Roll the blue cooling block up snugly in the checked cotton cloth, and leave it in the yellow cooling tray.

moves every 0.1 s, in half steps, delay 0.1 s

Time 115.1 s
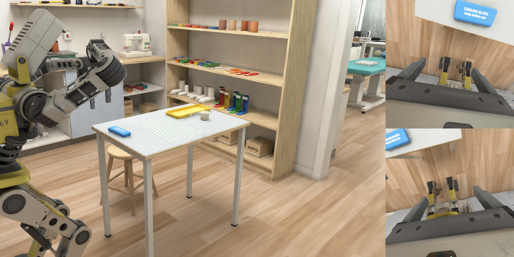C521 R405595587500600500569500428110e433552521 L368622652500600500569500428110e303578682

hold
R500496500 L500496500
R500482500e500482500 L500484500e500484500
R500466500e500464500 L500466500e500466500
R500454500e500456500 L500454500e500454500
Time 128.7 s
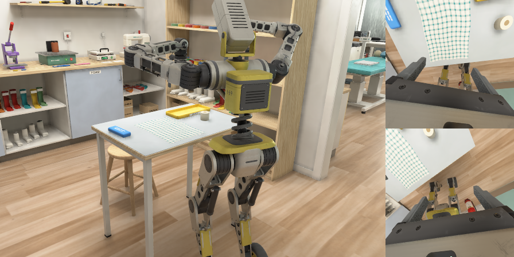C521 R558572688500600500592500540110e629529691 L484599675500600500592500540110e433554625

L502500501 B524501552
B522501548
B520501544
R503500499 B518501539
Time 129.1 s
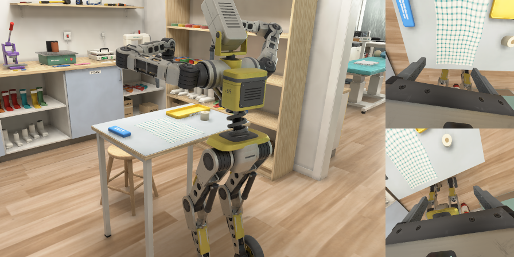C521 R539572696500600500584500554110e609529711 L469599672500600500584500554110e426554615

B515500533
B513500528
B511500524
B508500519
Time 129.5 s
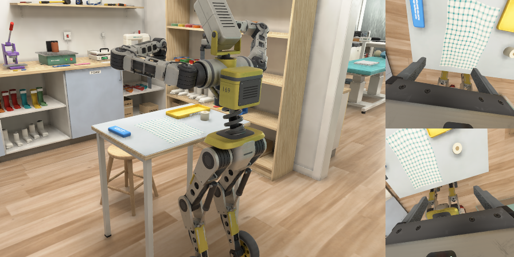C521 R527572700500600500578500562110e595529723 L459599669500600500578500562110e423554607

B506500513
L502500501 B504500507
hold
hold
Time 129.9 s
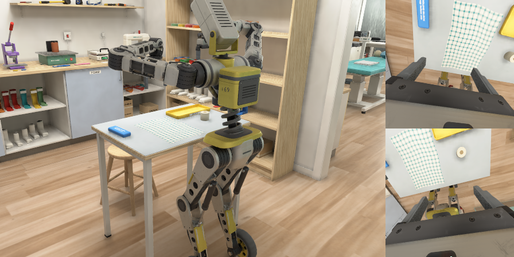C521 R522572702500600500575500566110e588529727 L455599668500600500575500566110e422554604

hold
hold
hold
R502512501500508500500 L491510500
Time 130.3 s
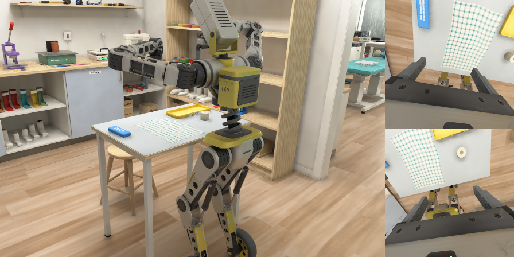C521 R522572702500600500575500566110e588529727 L455599668500600500575500566110e422554605

R505526502500518500490 L481520498
R507542505500528500500 L469532497500498500500
R508554506500534500483 L459538499500498500494
R508558506500538500500 L457542499500498500500
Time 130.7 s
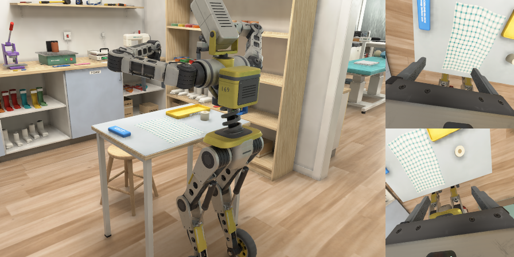C521 R523577702500600500583500556100e589530728 L451603667500600500575500566110e421557603

R510558507500538500493e513514506 L457544499
R510558507500538500500e514512504 L457544499500498500500
R510558507500538500493e510514507 L455544498500496500496
R508558506500538500500e509516508 L455544498
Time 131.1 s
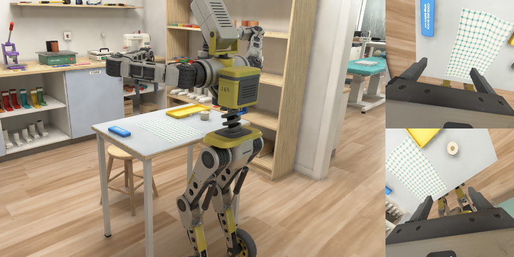C521 R525590704500600500595500531086e592534729 L442612667500600500574500567104e420562599

R508558506500538500493 L457542499
R510558507500538500500 L458542497500498500500
R510556507500538500494 L457542499500498500495
R510558507500538500500 L457544499
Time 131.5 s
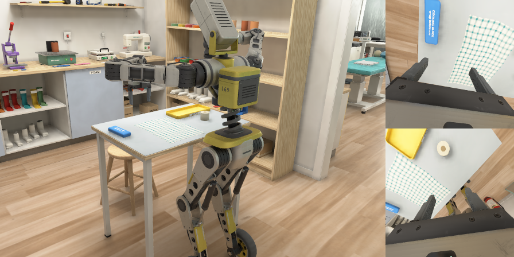C521 R527604705500600500600500499066e593539732 L431623667501600500573500569095e419567596

R508558506500538500493 L457544499501498503500
R508558506500538500500e499518508 L455544498
R510558507500538500493e499514506 L457542499500498500496
R510558507500538500500 L457542499
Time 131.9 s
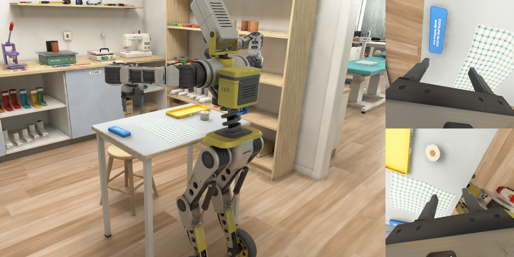C521 R529617707500600500596500471052e593543733 L422632667500600500572500569091e419571595

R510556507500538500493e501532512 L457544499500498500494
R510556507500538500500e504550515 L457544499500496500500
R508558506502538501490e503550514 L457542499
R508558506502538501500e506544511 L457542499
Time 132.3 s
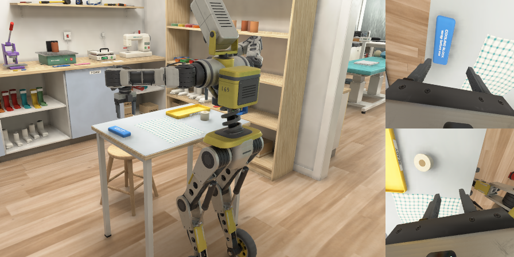C521 R531628708501600500585499448045e593549735 L414641666501600500571500571085e419574596

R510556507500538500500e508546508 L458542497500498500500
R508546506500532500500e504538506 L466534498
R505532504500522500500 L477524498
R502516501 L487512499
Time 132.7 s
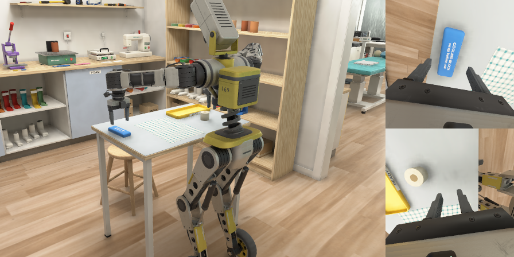C521 R533639709500600500568500427035e594558737 L405649666501600499570500572085e420577598

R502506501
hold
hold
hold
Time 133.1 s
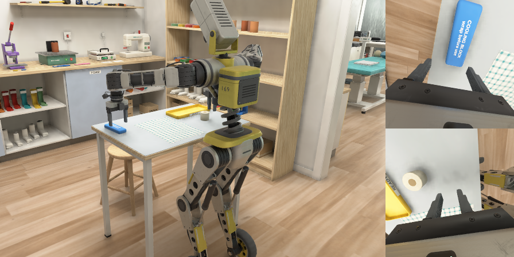C521 R533642709500600500565500424035e594560737 L403651666501600500570500572085e420578598

hold
L485500524500498500500
L468500547
R500500500500502500500 L463500560500498500500
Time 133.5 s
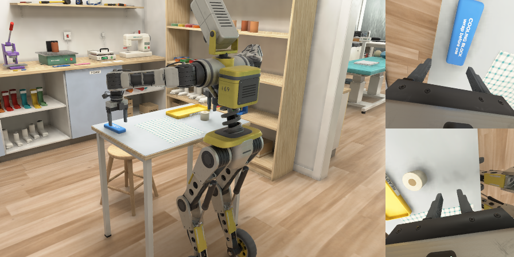C521 R533641709500600500565500424035e594560737 L401651669501600500569500572085e421578604

L465500555
L479500532
L493500510
hold
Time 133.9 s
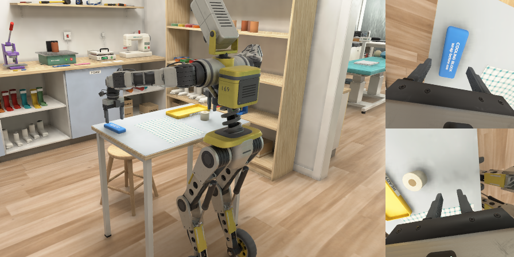C521 R533641709500600500564500424035e594560737 L396651678501600500569500573085e423579614

L500500500
L499502502501500503490
L496518505
L493536506500500500500
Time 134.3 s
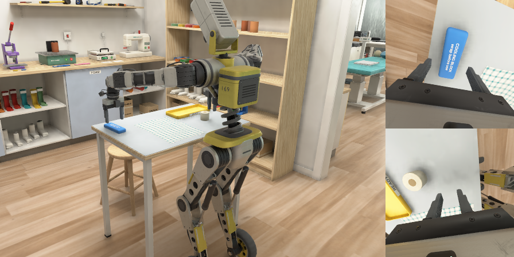C521 R533641709500600500565500424035e594560737 L396651678500600500569500573075e423579614

L495550507
L498552504
L499542502
L500528500
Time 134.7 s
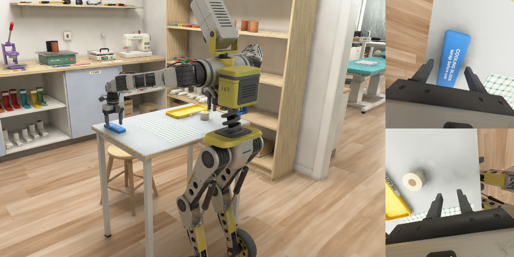C521 R533641709500600500565500424035e594560737 L395660679500600500569500573075e425584618

L500514500
hold
hold
L500500500500500500472
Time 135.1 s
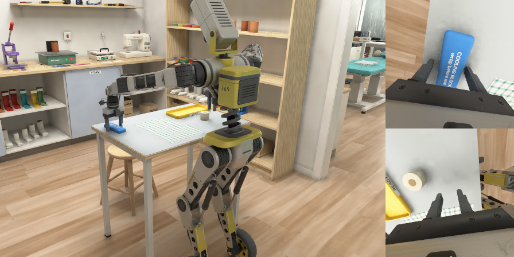C521 R533641709500600500565500424035e594560737 L395664679500600500569500573075e426586619

hold
hold
hold
L502498501
L502486501
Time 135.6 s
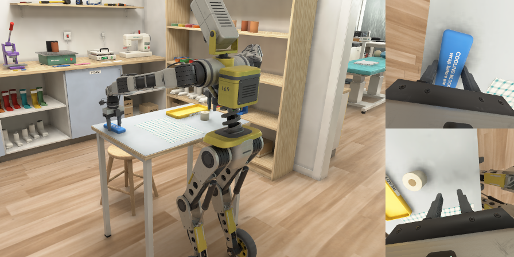C521 R533641709500600500565500424035e594560737 L394664679500600500569500573054e426586619

L500472500500500500490
L498452499
L500440500
L500444500
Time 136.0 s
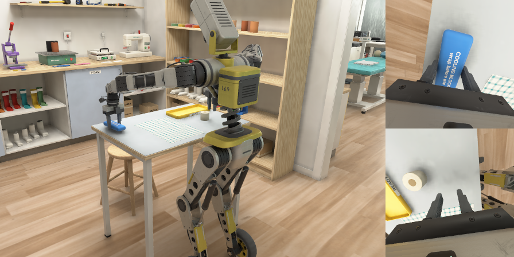C521 R533641709500600500565500424035e594560737 L395659679500600500569500573054e425584617

L500462500
L500482500
hold
hold
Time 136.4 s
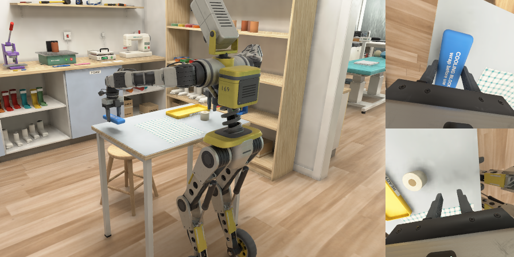C521 R533641709500600500565500424035e594560737 L395650679500600500569500573054e423580615

hold
L514492502500492500500
L534486502500482500500
R500500500 L554478502500472500500
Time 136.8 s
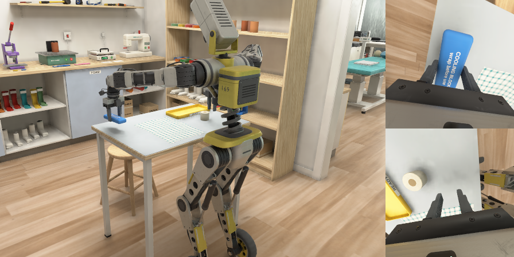C521 R533641709500600500565500424035e594560737 L397649680500600500566500575054e423579615

L567474501500466500500
L574478502500464500500
L572484501500462500500e495486491
L569492502499460497500e498490495
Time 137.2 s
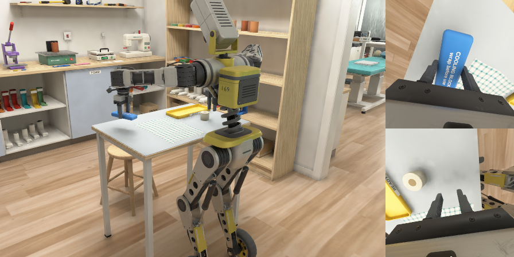C521 R533641709500600500564500424035e594560737 L411645680499600500545500589054e422577610

L567498501499460497500e499494502
L566502503500462500500
L566504503500462500500
L566502503500462500500
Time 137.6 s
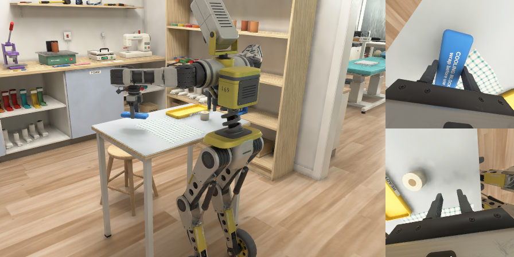C521 R533641709500600500565500424035e594560737 L425645680500600500518500598054e421575610

L567502501500460500500
L567502501500460500500
L567504501501462498500
L565504502501462498500
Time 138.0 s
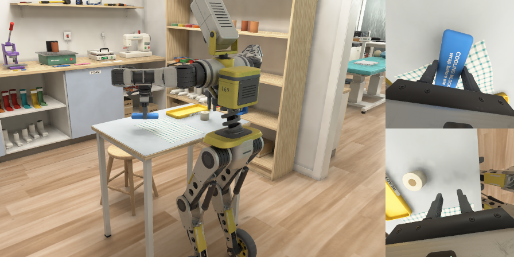C521 R533641709500600500565500424035e594560737 L440646680500600500489500599054e422576612

L565502502500462500500
L566502503500462500500
L566502503500462500500
L566502503500462500500
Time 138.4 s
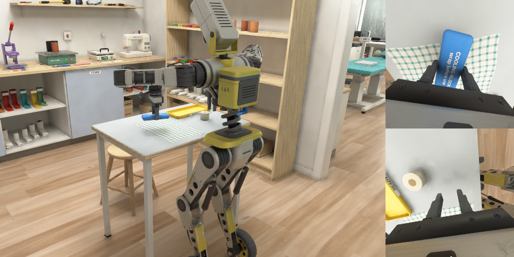C521 R533641709500600500564500424035e594560737 L454646681500600500461500592054e423578616

L567504501500462500500
L569512502500466500500
L572520501501474498500
L563524501501486498500
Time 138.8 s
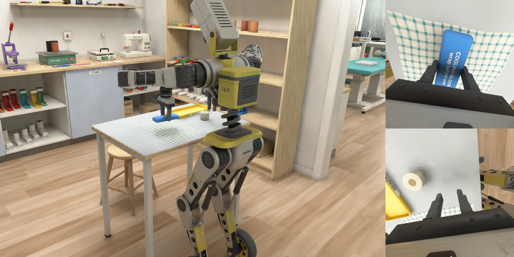C521 R533641709500600500565500424035e594560737 L469648681500600500439500579054e427580623

L549524502500494500500
L528516501
hold
hold
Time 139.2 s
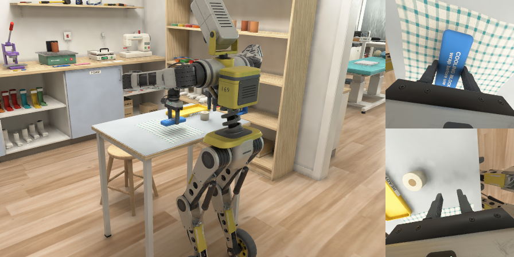C521 R533641709500600500565500424035e594560737 L478653681500600500435500576054e430584629

hold
hold
L500516500
L500534500
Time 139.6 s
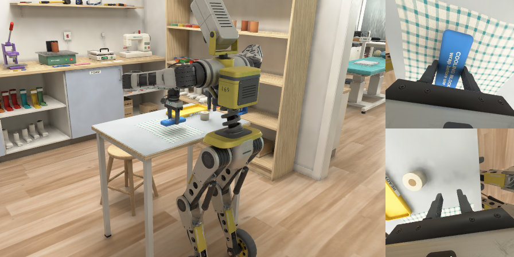C521 R533641709500600500565500424035e594560737 L477654681500600500435500576054e430585629

L501544498
L500540500
L500532500
L500520500500500500521
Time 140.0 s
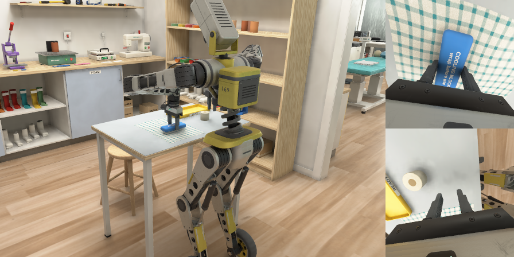C521 R533641709500600500565500424035e594560737 L478662681500600500435500576054e431589629

hold
hold
L500500500
hold
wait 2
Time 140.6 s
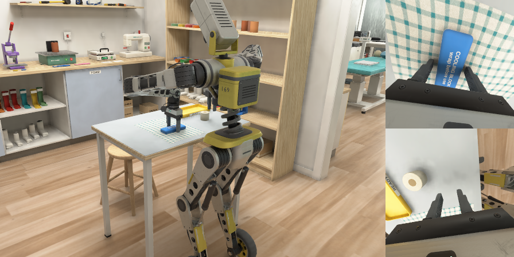C521 R533641709500600500564500424035e594560737 L477664681500600500435500576075e432590629

L500484500
R499500497 L502470496500500500495
R494506484 L500460480
R487514466 L500462461500500500489
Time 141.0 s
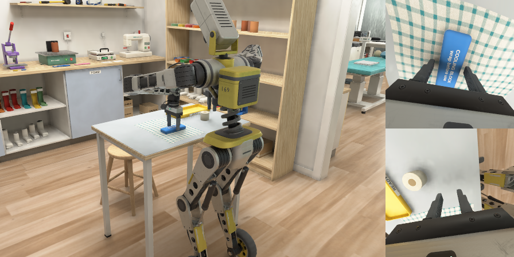C521 R533642708500600500564500424035e593560738 L478658680500600500436500576070e430587627

R475524443 L498476434
R469532427 L499494412500500500489
R465536419e389524504 L499504403e475494437
R466536418e389530495 L501504402498500499490
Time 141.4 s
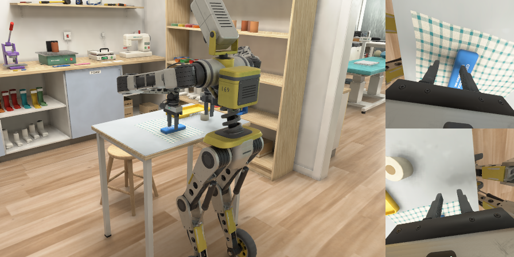C521 R527647696500600500565500424035e580563740 L477656665500600501435500576049e426586619

R466536418e390538487 L501504402
R467534420 L501504404498500499496
R473526436 L501502424500500500500
R482518457 L501502448
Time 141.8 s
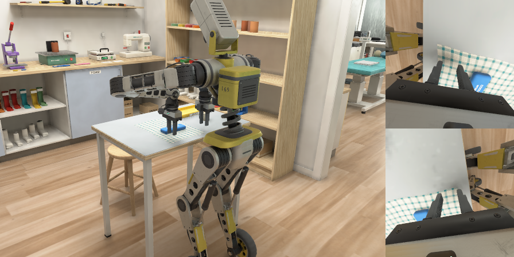C521 R520655678500600500565500424035e556571737 L477656645500600500435500576035e422585604

R490510478 L502502475
L501500492
L500500500
hold
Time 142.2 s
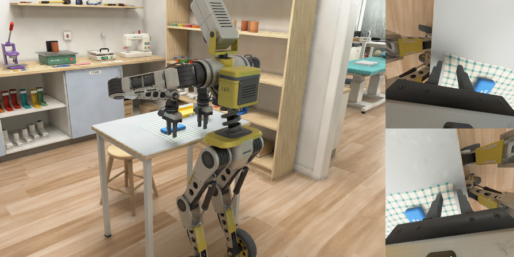C521 R518657674500600500564500424035e549575734 L478656640500600500435500576035e421585598

hold
hold
R500514500502500501500 L502516496501500503500
R501530498503500503500 L505532493
R501538498 L506538492502500501500
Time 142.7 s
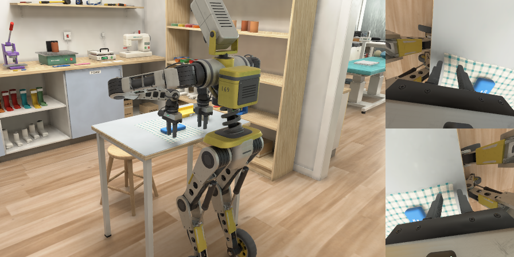C521 R518658674500600500564500424035e549575734 L478658640499600500435499576035e421586598

R503536499 L504536495502500501500
R501528498 L501528498
R500518500502500501493 L500518500502500501493
R499510502 L497510501
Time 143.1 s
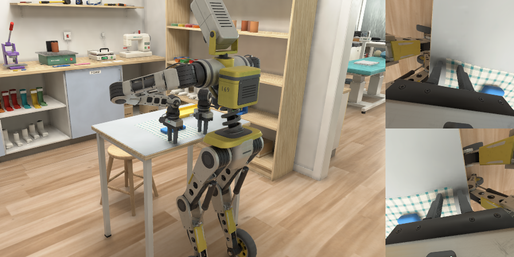C521 R518665674498600502565502424033e548581733 L479665639498600502436498576035e422590598

R496510505498500499486 L493510506500500500485
R494510508 L492510509
R493512510498500499493 L492512508498500499493
R490512513501500498493 L489512510498500499493
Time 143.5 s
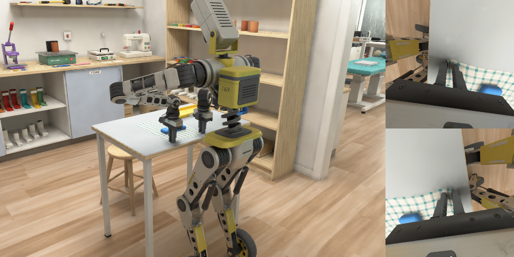C521 R518665674498600501565502424014e548581733 L478665639498600502436497577014e422590598

R493512512501500498495 L490512509
R493512510 L490512509
R496512509
hold
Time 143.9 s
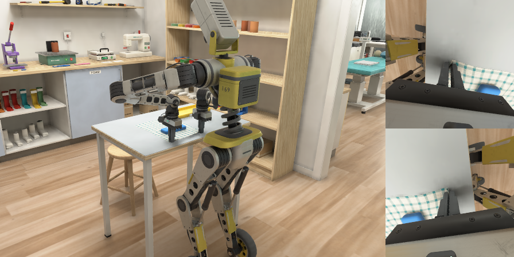C521 R517665676498600502565502424002e548580733 L477665641498600502436498577007e422590598

R497510507 L494510504
R497500507 L494500504
R497490507498500499500e501482503 L494490504499498497500
R498478504496500498500e503476503 L497478503497500497500
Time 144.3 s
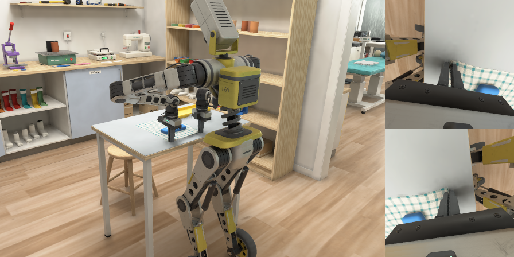C521 R516665677499600502565502424002e549580733 L476664641498600501436498577006e422590598

R500472500497500497500 L499474502498500499495
R500482500 L499484502498500499500
L500494500
hold
